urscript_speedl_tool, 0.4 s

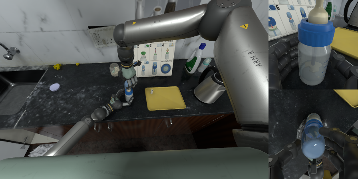R -37 488 403, 0 100 -1, 68 -1 -73, 41, tips 0 -30 144, 23 19 146, 0 28 146, -23 18 146. L -39 614 398, 74 9 66, 67 1 -75, 50, tips 0 35 144, 23 -31 146, 0 -33 146, -23 -33 146. Base. Head -2 54. Camera 672, 0 81 59, 100 0 0

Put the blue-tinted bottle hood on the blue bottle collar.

speedl(in_tool([-0.001, 0.001, 0.071, 0.00, 0.00, 0.00]), a=5) # right
rq_move(200) # right
set_thumb([0.000, 0.000, 0.000]) # right
set_index([0.000, 0.000, 0.000]) # right
set_middle([0.000, 0.000, 0.000]) # right
set_ring([0.000, 0.000, 0.000]) # right
speedl(in_tool([0.000, 0.000, 0.000, 0.00, 0.00, 0.00]), a=5) # left
rq_move(184) # left
set_thumb([0.000, 0.000, 0.000]) # left
set_index([0.000, 0.000, 0.000]) # left
set_middle([0.000, 0.000, 0.000]) # left
set_ring([0.000, 0.000, 0.000]) # left
set_base([0.000, 0.000, 0.000])
set_head([0.00, 0.00])
